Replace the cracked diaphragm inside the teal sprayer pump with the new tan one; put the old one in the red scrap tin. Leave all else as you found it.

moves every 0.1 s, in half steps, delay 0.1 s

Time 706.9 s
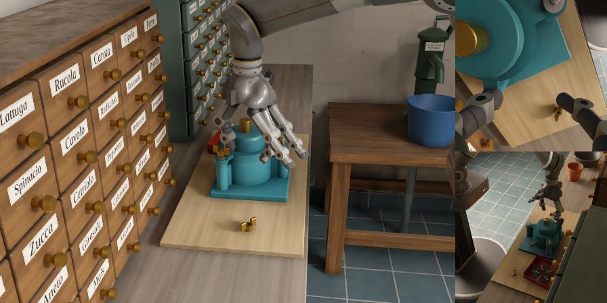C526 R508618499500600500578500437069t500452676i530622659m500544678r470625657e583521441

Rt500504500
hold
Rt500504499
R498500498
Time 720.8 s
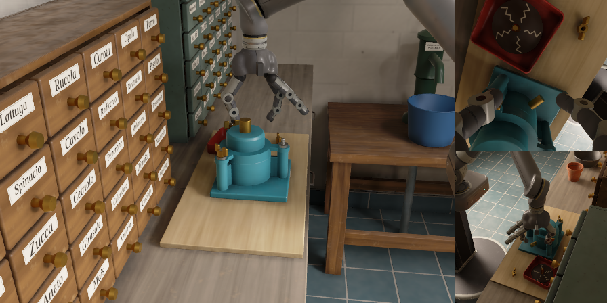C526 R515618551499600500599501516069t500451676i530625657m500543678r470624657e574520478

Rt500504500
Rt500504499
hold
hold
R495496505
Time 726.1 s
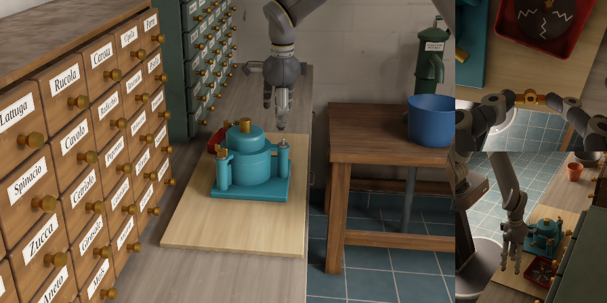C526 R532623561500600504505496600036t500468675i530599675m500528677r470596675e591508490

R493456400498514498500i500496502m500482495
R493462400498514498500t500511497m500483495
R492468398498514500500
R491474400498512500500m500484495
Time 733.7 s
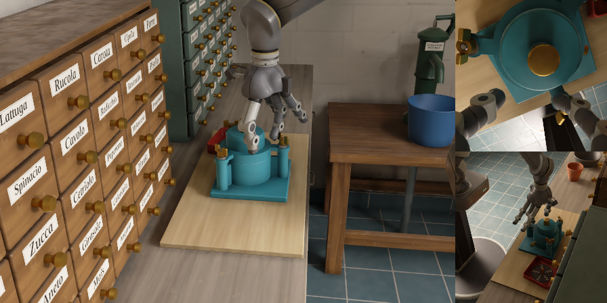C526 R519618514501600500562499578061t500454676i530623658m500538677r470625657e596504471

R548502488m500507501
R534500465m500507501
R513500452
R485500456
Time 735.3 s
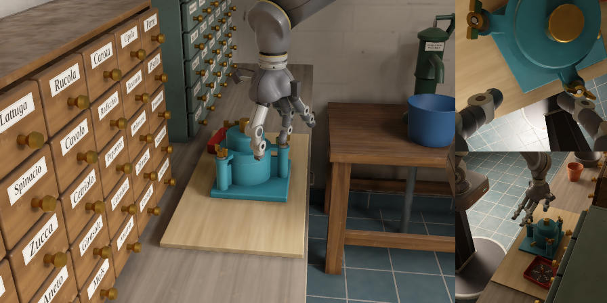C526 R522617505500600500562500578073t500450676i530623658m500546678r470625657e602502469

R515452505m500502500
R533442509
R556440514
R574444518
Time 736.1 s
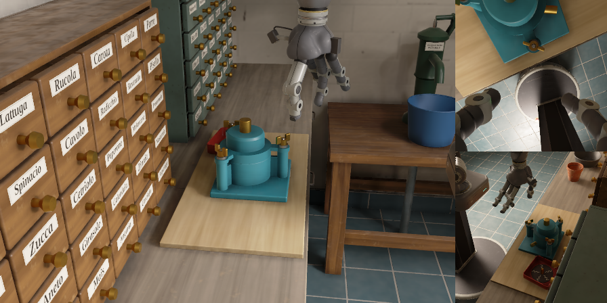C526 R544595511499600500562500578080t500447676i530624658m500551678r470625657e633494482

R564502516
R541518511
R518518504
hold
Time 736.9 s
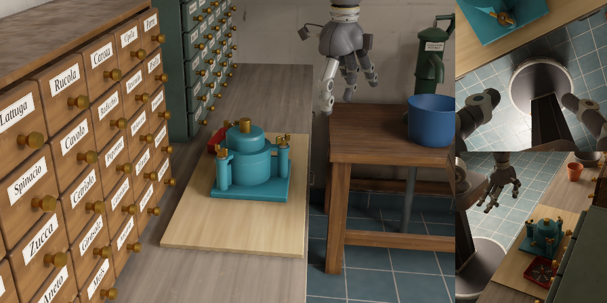C526 R559596514500600500562500578080t500447676i530624658m500551678r470625657e649494489

hold
hold
hold
hold
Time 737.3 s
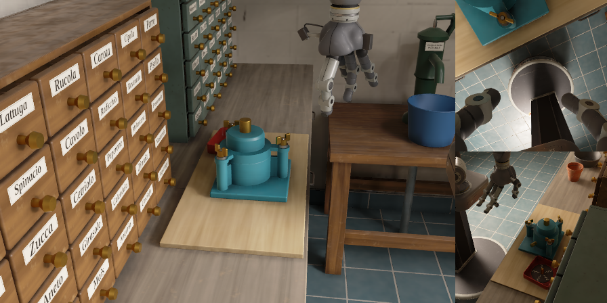C526 R559596514500600500562500578080t500447676i530624658m500551678r470625657e649494489

hold
hold
hold
hold
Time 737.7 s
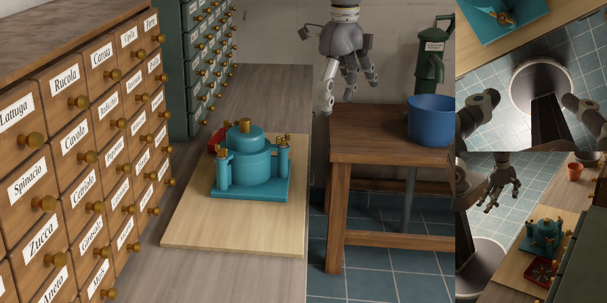C526 R559596514500600500562500578080t500447676i530624658m500551678r470625657e649494489

done
